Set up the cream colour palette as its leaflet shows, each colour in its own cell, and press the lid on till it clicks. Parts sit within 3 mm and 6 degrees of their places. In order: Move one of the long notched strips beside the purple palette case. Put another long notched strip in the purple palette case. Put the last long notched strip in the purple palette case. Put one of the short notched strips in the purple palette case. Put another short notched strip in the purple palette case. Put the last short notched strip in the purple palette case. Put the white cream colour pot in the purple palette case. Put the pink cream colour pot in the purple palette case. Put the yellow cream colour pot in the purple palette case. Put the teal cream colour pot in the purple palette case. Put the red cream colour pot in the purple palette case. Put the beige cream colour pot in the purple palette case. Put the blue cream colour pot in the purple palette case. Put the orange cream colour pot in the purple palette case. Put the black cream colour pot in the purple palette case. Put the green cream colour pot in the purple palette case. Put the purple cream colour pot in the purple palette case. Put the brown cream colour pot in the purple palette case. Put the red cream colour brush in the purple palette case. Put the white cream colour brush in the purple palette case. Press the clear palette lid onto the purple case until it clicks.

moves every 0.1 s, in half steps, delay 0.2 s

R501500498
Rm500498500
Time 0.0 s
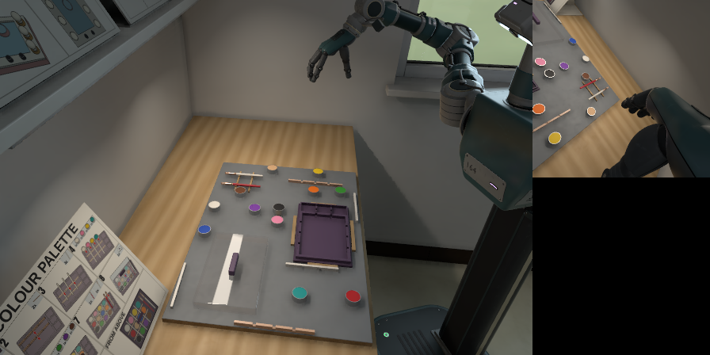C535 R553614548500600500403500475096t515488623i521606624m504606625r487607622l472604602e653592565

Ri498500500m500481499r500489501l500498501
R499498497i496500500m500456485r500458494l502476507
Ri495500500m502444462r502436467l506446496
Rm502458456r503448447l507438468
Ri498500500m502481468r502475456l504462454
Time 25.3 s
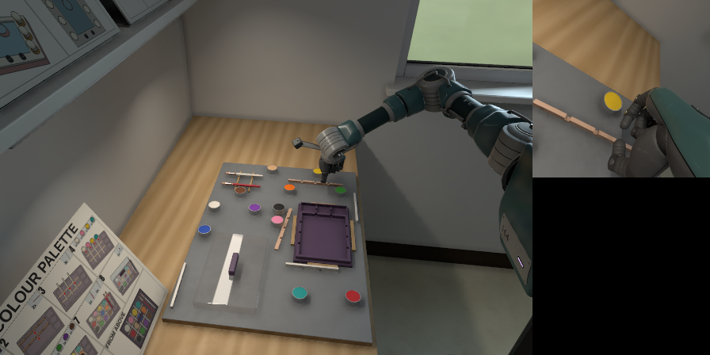C535 R554690518501600501525499597007t517532606i518562608m506544574r490540566l479539560e621607507

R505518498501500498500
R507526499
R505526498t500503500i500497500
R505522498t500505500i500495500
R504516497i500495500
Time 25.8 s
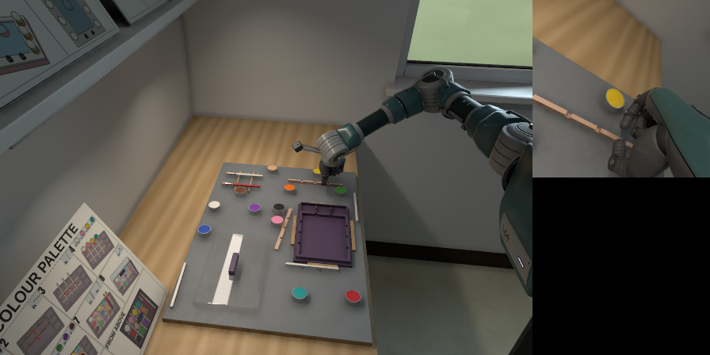C535 R554694519502600501525498597006t517532606i518562608m506544574r490540566l479539560e620608507

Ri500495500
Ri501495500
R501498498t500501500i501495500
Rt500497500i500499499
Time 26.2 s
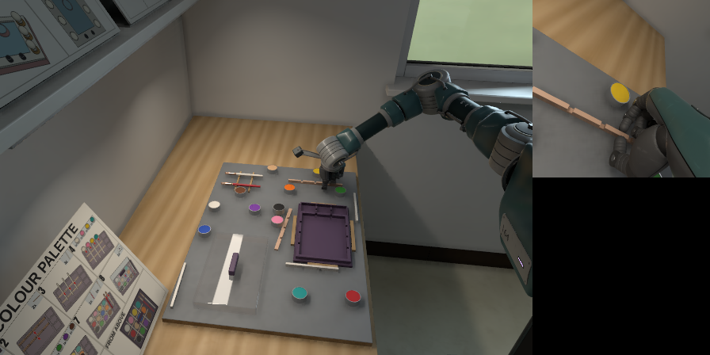C535 R555697519501600501524498597000t517536606i518557608m507544574r490540566l479539560e619609507

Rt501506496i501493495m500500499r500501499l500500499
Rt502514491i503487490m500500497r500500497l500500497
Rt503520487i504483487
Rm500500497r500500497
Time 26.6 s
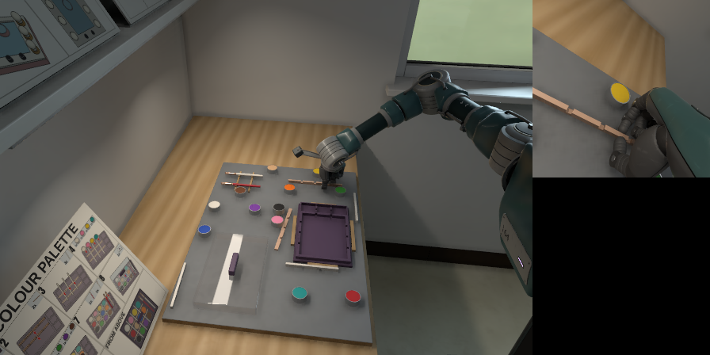C535 R555697519501600501524498597000t518536606i519554607m507544574r490540565l479539559e619609507

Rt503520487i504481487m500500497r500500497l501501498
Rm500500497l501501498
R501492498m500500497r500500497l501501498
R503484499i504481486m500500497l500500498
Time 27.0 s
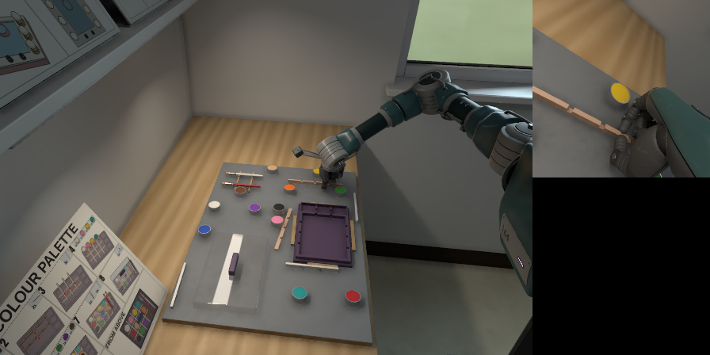C535 R555697519501600501524498597000t518537606i519554608m507544570r490540561l479540556e619609507

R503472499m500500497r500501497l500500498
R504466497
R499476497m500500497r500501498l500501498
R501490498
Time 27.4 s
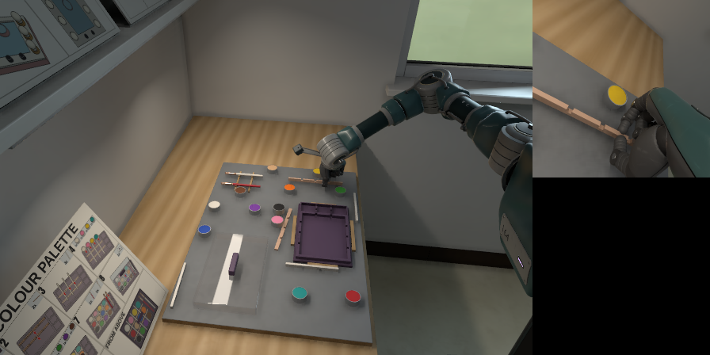C535 R555694519501600501524498597000t518537606i519553608m507544566r490541558l479540553e621608507

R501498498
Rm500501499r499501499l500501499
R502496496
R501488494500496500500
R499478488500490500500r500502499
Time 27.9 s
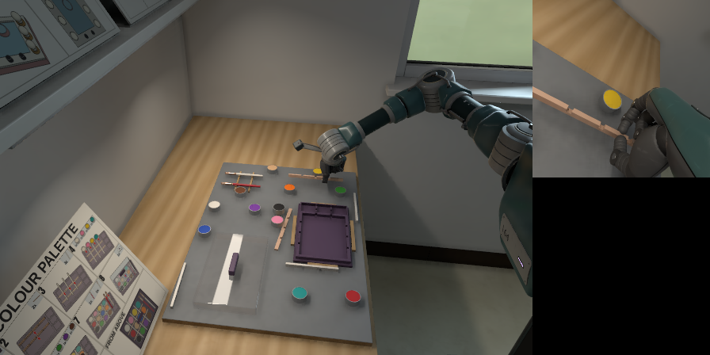C535 R555692519502600501524498597000t518537606i519553608m507544563r490542557l478542551e621607507

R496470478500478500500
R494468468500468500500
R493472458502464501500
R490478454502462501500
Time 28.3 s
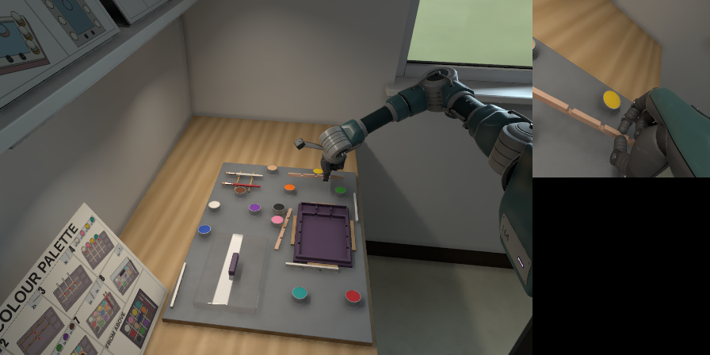C535 R554687516502600501514499599000t518537606i519553608m507545563r490543556l478542551e625607508

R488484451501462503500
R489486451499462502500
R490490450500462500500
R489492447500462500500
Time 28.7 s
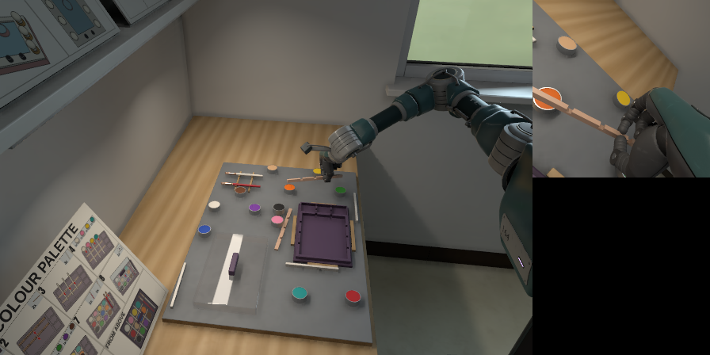C535 R551683506500600502487498599000t518537606i519553608m507545563r490543556l478542551e628607508

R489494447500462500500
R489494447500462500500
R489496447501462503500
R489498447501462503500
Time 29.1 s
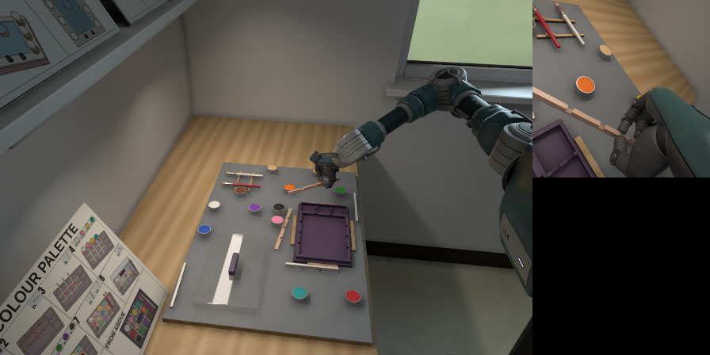C535 R549682496501600502460499592000t518537606i519553608m507545563r490543556l478542551e629607508

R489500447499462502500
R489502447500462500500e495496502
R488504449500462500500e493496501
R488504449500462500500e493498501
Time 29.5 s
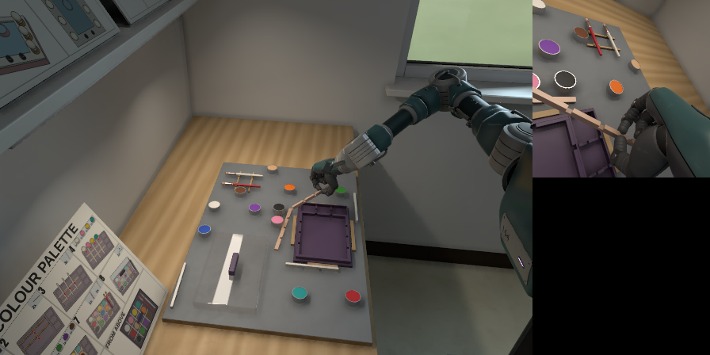C535 R546682486499600502436498577000t518537606i519553608m507545563r490543556l478542551e628607508

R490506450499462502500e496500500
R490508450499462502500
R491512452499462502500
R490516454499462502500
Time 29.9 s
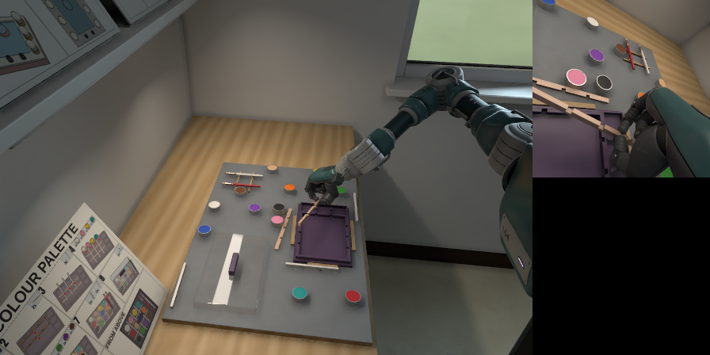C535 R543683475499600501418498557000t518537606i519553608m507545563r490543556l478542551e626606508

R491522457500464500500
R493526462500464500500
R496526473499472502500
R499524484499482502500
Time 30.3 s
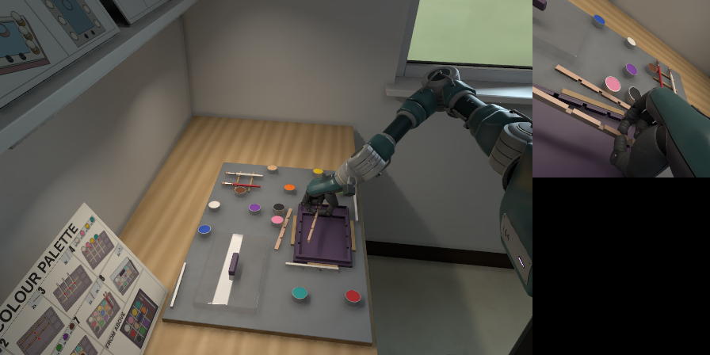C535 R540687466499600501406499533000t518537606i519553608m507545563r490543556l478542551e623607507

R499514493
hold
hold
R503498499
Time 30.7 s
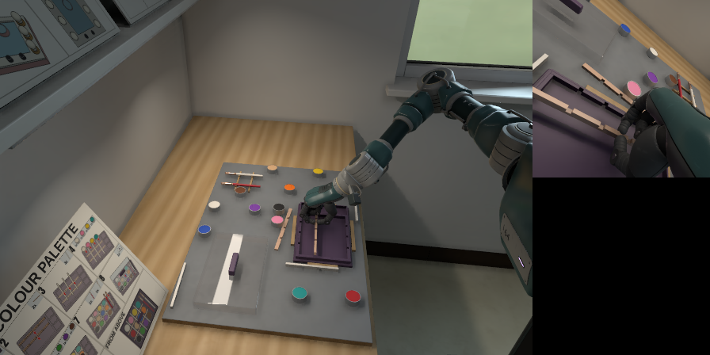C535 R540692464498600500402498522000t518537606i519553608m507545563r490543556l478542551e622608507

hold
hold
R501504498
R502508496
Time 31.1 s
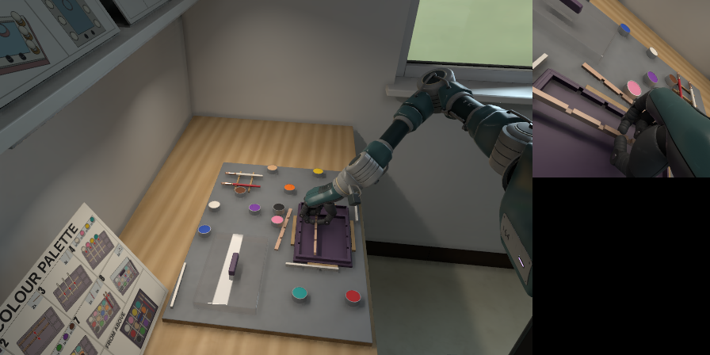C535 R540692464498600500402498522000t518537606i519553608m507545563r490543556l478542551e622608507

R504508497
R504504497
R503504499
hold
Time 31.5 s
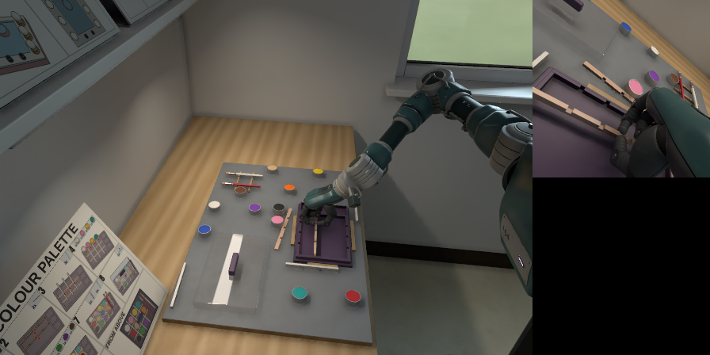C535 R540693464498600500402498522000t518537606i519553608m507545563r490543556l478542551e622608507

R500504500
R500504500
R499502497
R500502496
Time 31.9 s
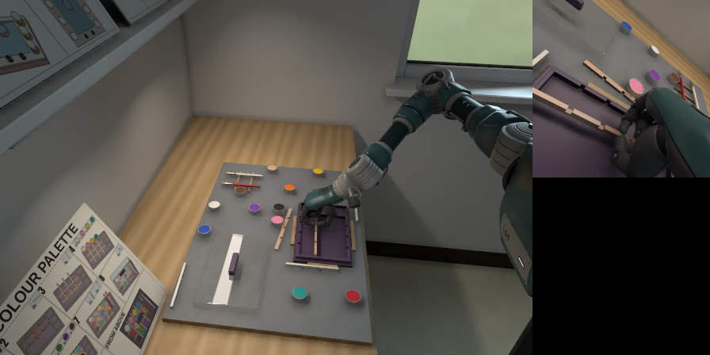C535 R540694464498600500402498522000t518537606i519553608m507545563r490543556l478542551e621608507

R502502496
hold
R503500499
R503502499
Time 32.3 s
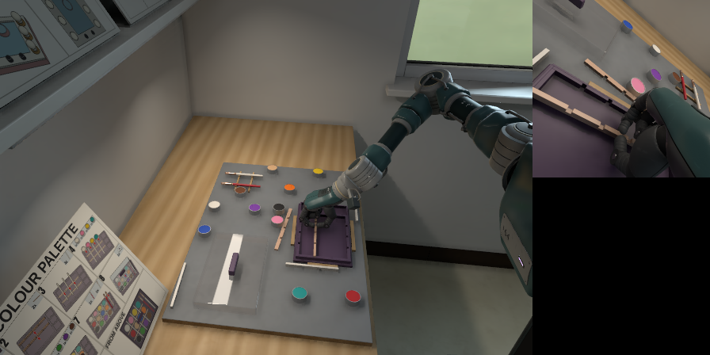C535 R540695464498600500402498522000t518537606i519553608m507545563r490543556l478542551e621609507

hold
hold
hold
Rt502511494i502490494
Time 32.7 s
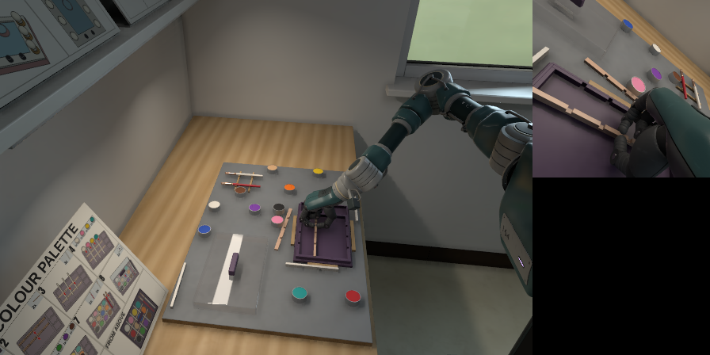C535 R540695464498600500402498522000t518537606i519553608m507545563r490543556l478542551e621609507

R502498496t500499500i500499500
Ri500501500
Rt500498500i500502500
R501498498t500498500i500503500
Rt500497500i500503500
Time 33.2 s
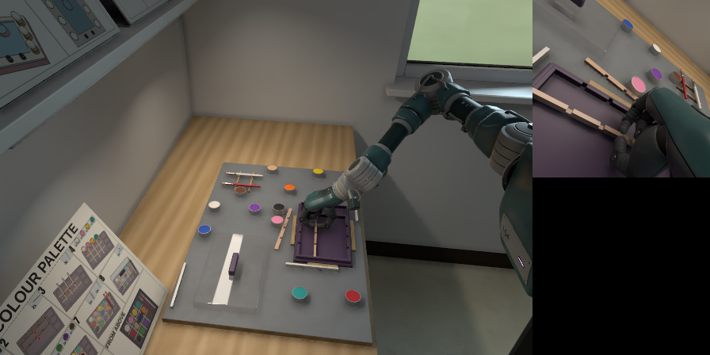C535 R540695464498600500402498522000t517535606i519555609m507545563r490543556l478542551e621609507

Rt500495500i499506499m500499504r500498504l501498502
Rt500498500m500498507r500499503l500499503
Rm500498508r500498507l501498506
Rt500501500m500500506r500500504l500499504
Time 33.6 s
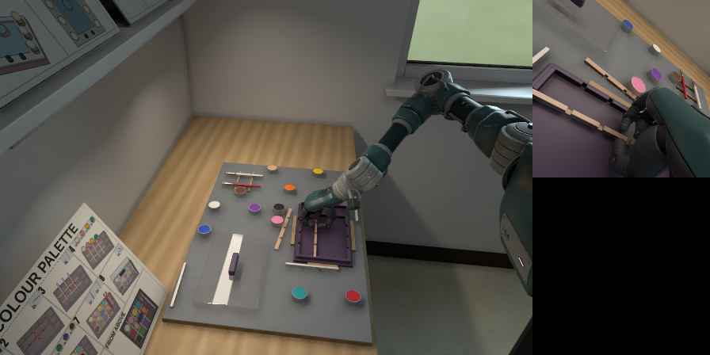C535 R540695464498600500402498522006t517531606i518560608m507544566r490542558l478541553e621609507

Rt500501500m499501504r500500504
R501498498m500500502r500500502l500500502
Rm500500502r500500502
hold
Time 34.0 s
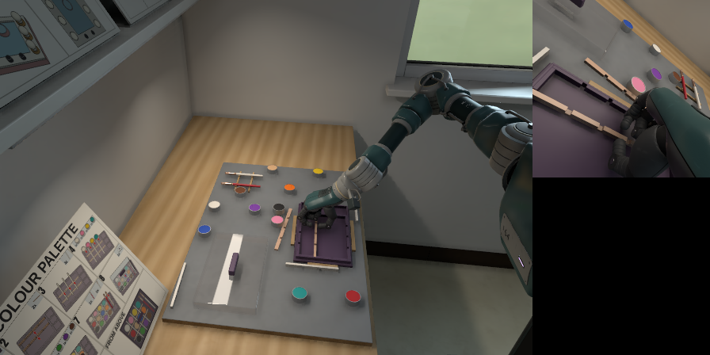C535 R540695464498600500402498522005t517533606i518562608m507543573r490541564l478540558e621609507

R501496498r500499501l500500501
Rr500499501
R502492496
R504484497r500499501l501500501
R497474496502502501500t500499500i500501500
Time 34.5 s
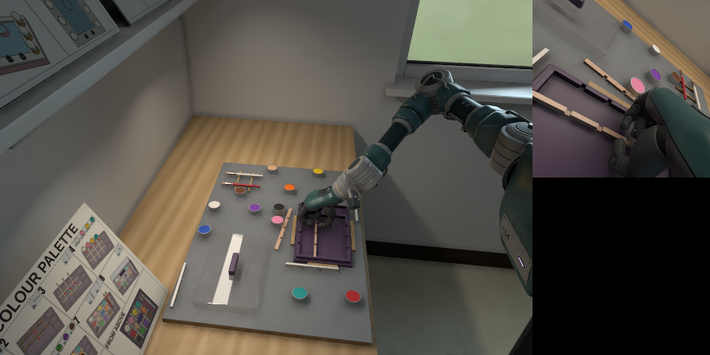C535 R540694464498600500402498522005t517533606i518562608m507543574r490541565l478540559e621609507

R490468493502504501500r500500501
R473468483500508500500t500498500i500502500
R450472471501514498500
R430482461500518496500
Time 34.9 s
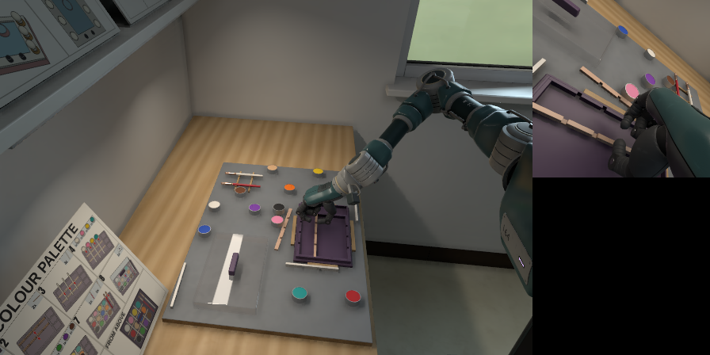C535 R537688463498600501403498525006t517532606i518563608m507543574r490540566l479540560e619607507

R419492453500522496500
R420502454501522498500
R429510458501520498500
R446514469501516498500l500499500
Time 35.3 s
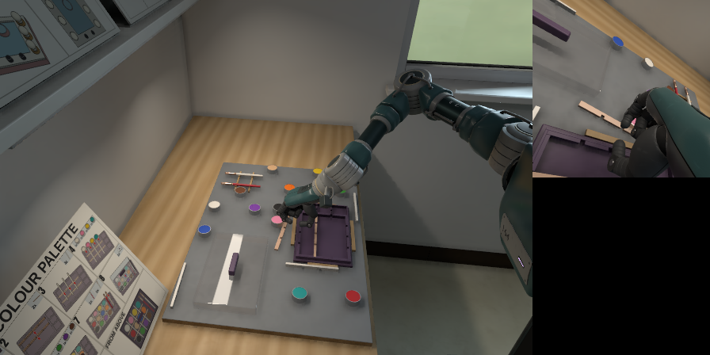C535 R521687454500600501408500539008t517531606i518564608m507543574r490540566l479540560e598607500

R469516482500510500500
R487512491500506500500
hold
hold
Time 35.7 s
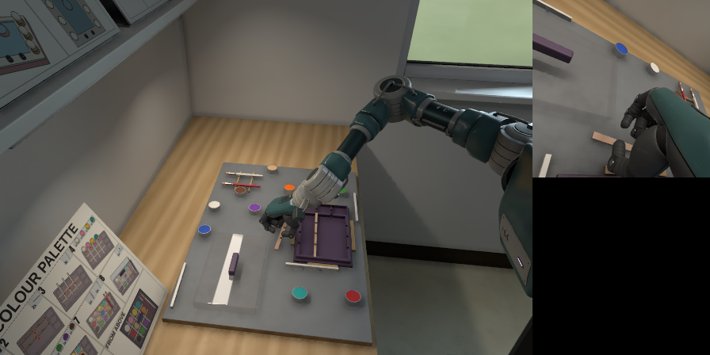C535 R513690450502600501412501547008t517531606i518564608m507543574r490540566l479539560e588609494

hold
R501512498
R501524498
R501530498
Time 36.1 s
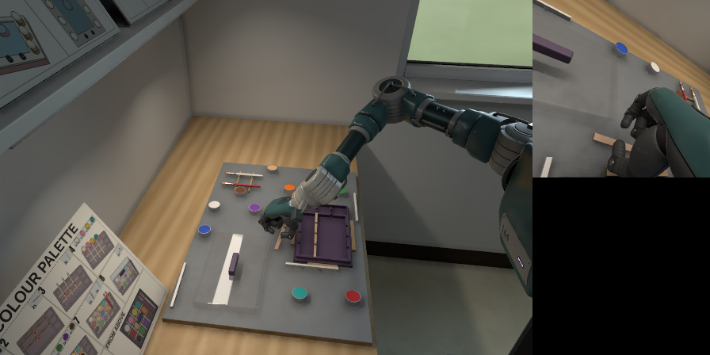C535 R513691450501600501412501547008t517531606i518564608m507543574r490540566l479539560e587609494

R501528498
R501524498
R501518498
hold
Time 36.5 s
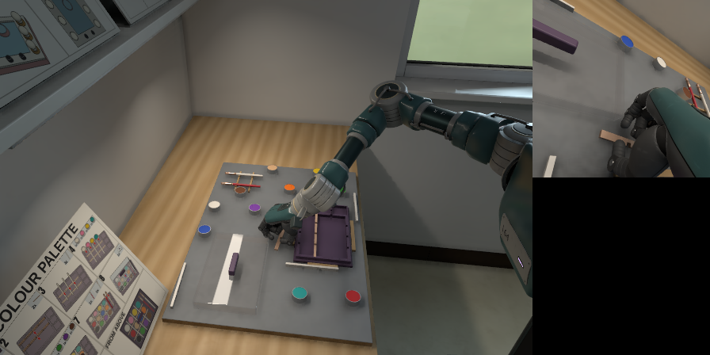C535 R513697450502600501412501547008t517531606i518564608m507543574r490540566l479539560e586612493

hold
hold
Rt500505500i500495500
hold
Ri500495500
